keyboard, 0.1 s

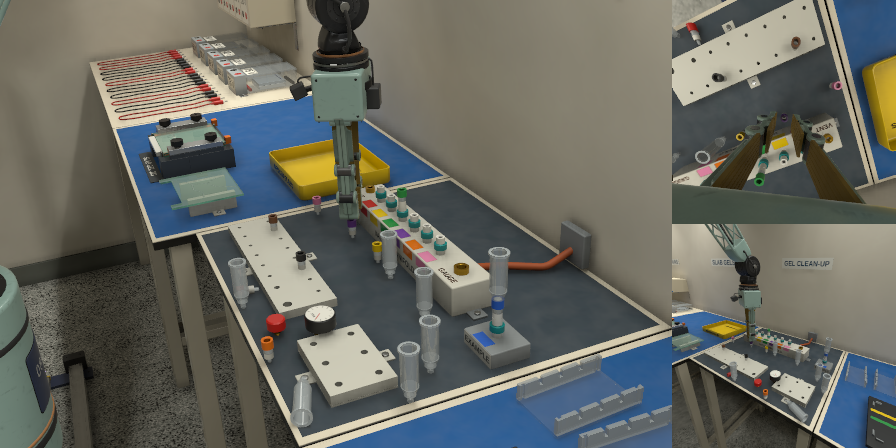R -11 528 1180, 0 100 0, 16 0 99, 30. Base. Camera 600, -3 44 90, 100 7 0

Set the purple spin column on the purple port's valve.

> f3
